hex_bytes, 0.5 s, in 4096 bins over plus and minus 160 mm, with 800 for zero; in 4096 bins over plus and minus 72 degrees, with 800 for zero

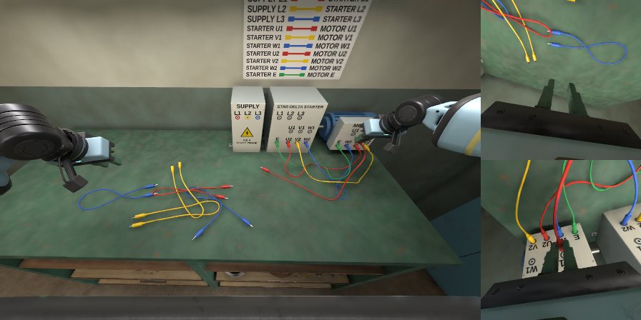R 467 392 490, -1 87 50, -100 -3 2, 10. L -378 340 320, -9 87 49, -98 1 -21, 25. Base. Head 0 46. Camera 1348, 0 72 70, 100 0 0

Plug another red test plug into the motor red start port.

7497FD870800800800FFF800800800800800800C4D800800800800800
